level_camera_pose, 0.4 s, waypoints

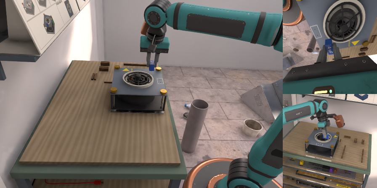R 71 387 805, -1 98 21, -100 0 -4, 20. Camera 560, 4 56 83, 100 -7 0
R518597451499598521400500496020

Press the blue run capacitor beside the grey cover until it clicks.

R528602443500598521400500496011
